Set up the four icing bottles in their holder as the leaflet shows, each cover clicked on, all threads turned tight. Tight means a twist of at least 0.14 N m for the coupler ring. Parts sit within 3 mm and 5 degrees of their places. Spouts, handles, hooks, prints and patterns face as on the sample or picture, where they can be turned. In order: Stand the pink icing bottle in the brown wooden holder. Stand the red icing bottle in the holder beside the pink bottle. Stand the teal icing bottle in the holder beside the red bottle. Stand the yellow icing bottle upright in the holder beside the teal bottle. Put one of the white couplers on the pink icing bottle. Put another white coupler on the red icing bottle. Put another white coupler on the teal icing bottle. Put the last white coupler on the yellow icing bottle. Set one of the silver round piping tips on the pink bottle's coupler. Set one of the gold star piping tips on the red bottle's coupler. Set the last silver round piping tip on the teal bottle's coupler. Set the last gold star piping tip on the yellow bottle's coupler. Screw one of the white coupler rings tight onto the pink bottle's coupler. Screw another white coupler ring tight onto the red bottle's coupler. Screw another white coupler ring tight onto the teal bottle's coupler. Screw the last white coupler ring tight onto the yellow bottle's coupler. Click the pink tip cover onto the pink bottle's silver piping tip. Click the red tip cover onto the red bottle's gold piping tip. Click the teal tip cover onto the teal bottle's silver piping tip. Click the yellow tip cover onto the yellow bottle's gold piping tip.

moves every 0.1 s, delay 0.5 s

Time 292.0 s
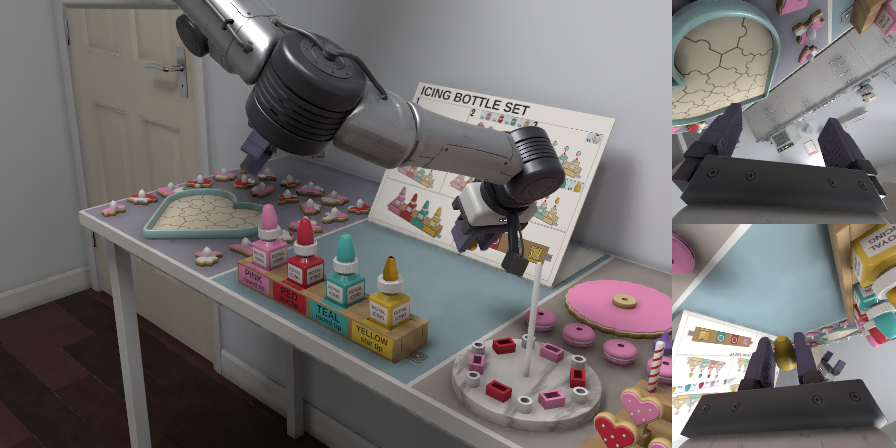C522 R549609496473577557405489471026e494544439 L459611593447564444514441420094e428558674

R485494494515531534500
R486496493515529535500
R488496493516527536500
R489497493518526537500
R489498494518525536500
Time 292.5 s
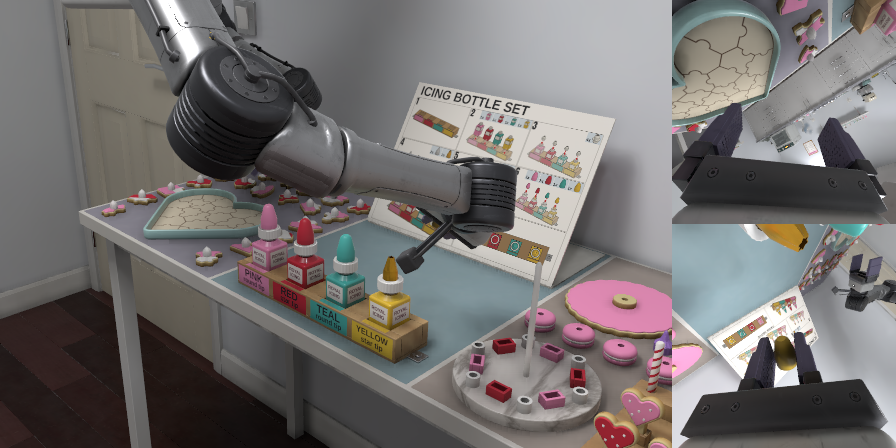C522 R538600493491543590430433525026e472546425 L459611593447564444514441420094e428558674

R489499494519524537500
R490499494520522537500
R491499493522521537500
R491501493523520537500
R490502493524518537500e480498496
